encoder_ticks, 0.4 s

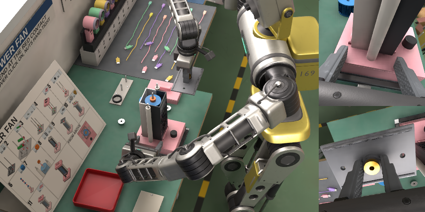R joints 88 39 -90 137 -92 90 -60, 274 -105 197, 0 0 -100, 37 93 0, 27. L joints 73 29 -119 62 -8 65 -124, 427 66 60, -34 -84 -41, -93 38 0, 73. Torso joints 462. Base. Camera 413 1163 1459, -2 -67 -74, -100 7 -4
3045,2490,1022,3603,997,3074,1360,27,2880,2381,696,2749,1954,2792,636,73,462,0,0,2048

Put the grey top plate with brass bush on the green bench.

2906,2497,896,3568,769,2995,1348,23,2879,2380,693,2748,1950,2788,636,73,462,0,0,2048
